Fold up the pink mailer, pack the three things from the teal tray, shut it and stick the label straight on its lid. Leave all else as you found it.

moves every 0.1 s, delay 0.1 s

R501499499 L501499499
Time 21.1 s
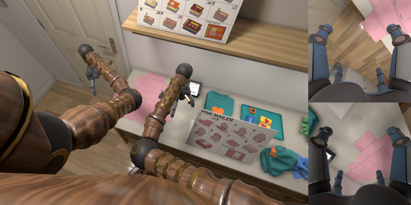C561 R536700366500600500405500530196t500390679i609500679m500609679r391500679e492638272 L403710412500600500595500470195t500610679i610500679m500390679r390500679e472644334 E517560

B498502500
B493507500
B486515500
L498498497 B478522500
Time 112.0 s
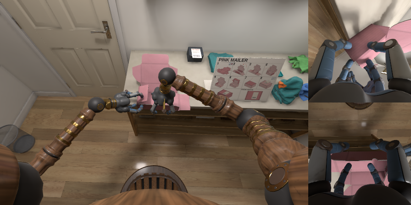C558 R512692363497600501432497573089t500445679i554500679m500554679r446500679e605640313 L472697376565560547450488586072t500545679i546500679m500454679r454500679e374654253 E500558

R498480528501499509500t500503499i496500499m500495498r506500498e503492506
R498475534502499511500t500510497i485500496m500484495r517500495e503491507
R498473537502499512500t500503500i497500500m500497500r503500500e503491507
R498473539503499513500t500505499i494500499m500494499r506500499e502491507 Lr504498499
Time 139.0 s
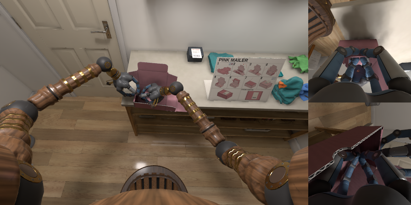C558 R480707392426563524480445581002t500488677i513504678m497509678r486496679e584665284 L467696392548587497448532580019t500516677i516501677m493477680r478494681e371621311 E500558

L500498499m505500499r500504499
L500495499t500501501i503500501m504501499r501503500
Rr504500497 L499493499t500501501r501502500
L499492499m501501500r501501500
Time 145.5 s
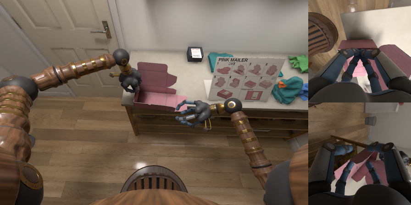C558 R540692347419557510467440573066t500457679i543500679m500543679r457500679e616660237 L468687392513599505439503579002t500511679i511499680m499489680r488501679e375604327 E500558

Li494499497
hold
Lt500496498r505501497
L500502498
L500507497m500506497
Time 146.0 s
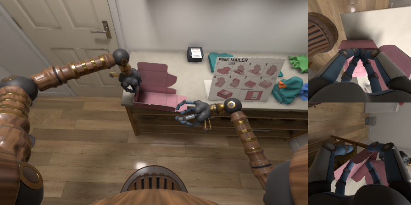C558 R540692347419557510467440573066t500457679i543500679m500543679r457500679e616660237 L468687392513599506439503579002t500511679i511499680m499489679r487501679e375604327 E500558

L500509497
L500509498
L500508499e503502501
L500507499e503501502
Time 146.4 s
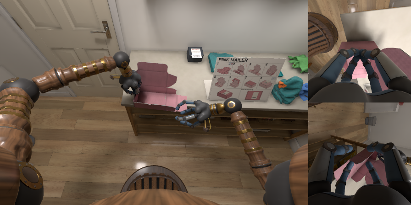C558 R540692347419557510467440573066t500457679i543500679m500543679r457500679e616660237 L468691391513599505439504579002t500511679i511499679m499489679r487501679e376606326 E500558

R500500499 L501509499
L501512499t500497498i496500498m500505497
L501514500r505502497
L502517500
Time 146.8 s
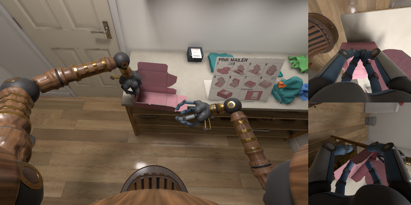C558 R540692347419557511467440573066t500457679i543500679m500543679r457500679e616660238 L468692392513599505439503579002t500510679i509498677m497488680r487501679e376606328 E500558

L502517500m500506496
Li498501500m500506497
Lt500498498i498500500
Lm500506497
Li498500500m500505497
hold
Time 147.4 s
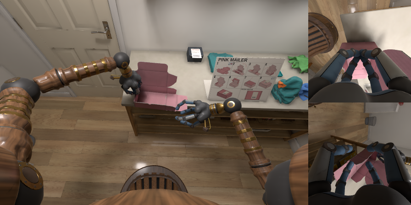C558 R540692348419557510467440573066t500457679i543500679m500543679r457500679e616660239 L468692393513599505439504579003t500511678i509498677m497488679r487500679e376606328 E500558

Li499501500
hold
Lr504503498
R500500501
hold
Lt500498499m499505498
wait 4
R498504500e504497501 L501512500
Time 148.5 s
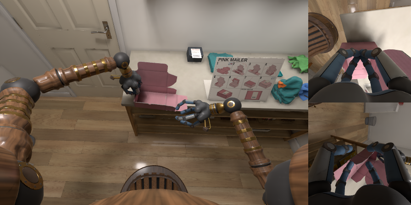C558 R540692348419557511467440573066t500457679i543500679m500543679r457500679e616660239 L468692393513599505439504579003t500511678i509498676m497488679r487501678e376606328 E500558

R496509500e507495502 L501507500m499504498
R495510500e508495502 L501502500
R496508499e508495502 L501497499i499500500r504503498
R498504498e505496502 L501493498t500498498
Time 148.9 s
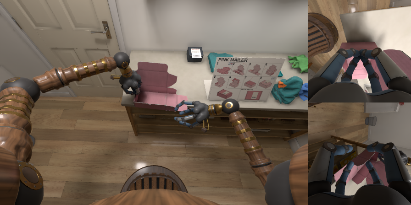C558 R539696348419557510467440573066t500457679i543500679m500543679r457500679e619659239 L468692392513599505439504579004t500511678i510498677m497488679r487501678e376606327 E500558

L502489498t500498498
R500499498 L510488497
L518491497t500506500i507500501m500496500r496501500
L522496497t500503501i504500502m500499501r498501501
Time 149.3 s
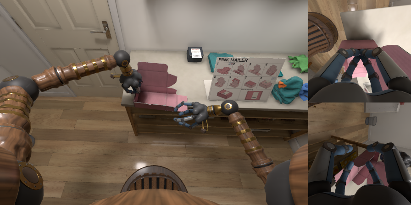C558 R538697347419557510467440573066t500457679i543500679m500543679r457500679e620657238 L470688391513599506439504579004t500512678i511498678m496488679r487502678e377604328 E500558

L523500497500500499500t500503501i504500502m500499501
L521506497500500498500t500501500
L519512496500500497500t500499500i498500500m501503500r502499500
L515517496500500497500m502504499r503499499e511510502
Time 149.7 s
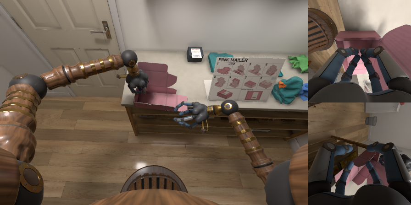C558 R538697347419557510467440573066t500457679i543500679m500543679r457500679e620658238 L480688390514599505439504579010t500516678i515498679m496487680r485503679e382606331 E500558

L512519497500501497500i496501499m502504499r504498499
L507519498t500498500i496501499m501504499
L504519499500500499500t500497500i496501500r503499500
L501518499i496500500m500503499r504499500
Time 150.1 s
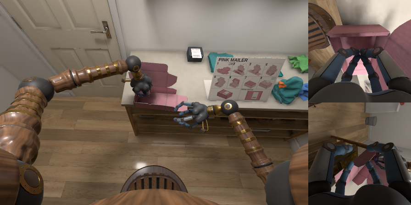C558 R538697347419557510467440573066t500457679i543500679m500543679r457500679e620658238 L486696389517598504440507580006t500515679i513499679m498489680r487502679e386611331 E500558

L501517498t500497500i495499499r505499499
L500517499t500496500r505499499
L500516499t500496499
L500514499t500495499
